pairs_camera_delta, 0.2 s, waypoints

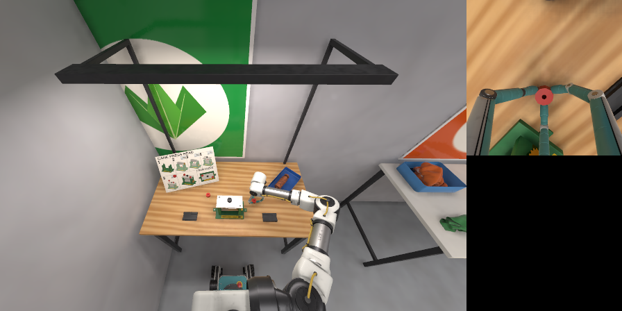R 156 337 1160, 0 65 76, 20 74 -64, 27, tips 0 -20 198, 17 10 199, -18 10 199. Base. Camera 1115, 0 -66 -76

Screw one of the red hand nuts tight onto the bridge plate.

position x=-5 y=-24 z=-33 rotation rx=-0.1 ry=-4.0 rz=-4.6 grip=-15 thumb thumb_x=+0 thumb_y=+15 thumb_z=-5 index index_x=-20 index_y=-12 index_z=-7 middle middle_x=+21 middle_y=-12 middle_z=-7 | base forward=+0 left=+0 turn_left=+0.0
